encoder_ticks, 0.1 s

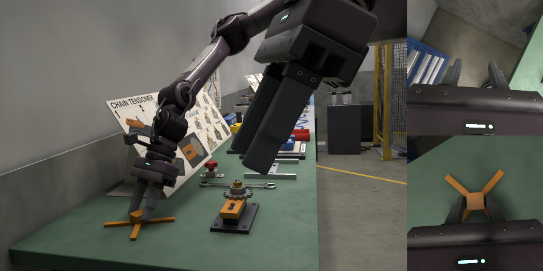R joints 66 32 -106 76 -25 -11 -97, 584 -80 26, 39 36 -84, 67 -74 0, 39. L joints -4 127 -24 137 -23 -13 -48, 412 351 252, 50 0 -87, 0 -100 0, 48. Torso joints 878. Base. Camera 468 627 319, -5 -98 -18, -99 7 -8
2803,2413,848,2909,1769,1926,949,39,2006,3490,1779,3608,1782,1899,1503,48,878,0,0,2048

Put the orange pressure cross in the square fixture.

2803,2413,848,2909,1769,1926,950,16,2006,3490,1779,3608,1782,1899,1503,48,878,0,0,2048
